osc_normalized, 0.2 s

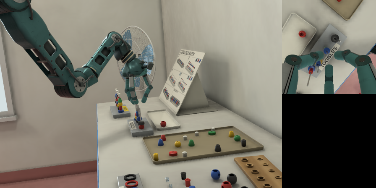R 474 224 903, -2 -20 -98, -100 1 1, 27, tips 0 -22 152, 19 11 152, -19 11 152. Base. Camera 182 -1030 1163, 23 96 -18, 96 -25 -9

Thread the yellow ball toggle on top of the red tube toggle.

[0.022, -0.096, 0.039, 0.005, -0.011, -0.048, 0.61, 0.000, 0.000, 0.000, 0.000, 0.000, 0.000, 0.000, 0.000, 0.000, 0.000, 0.000, 0.000]
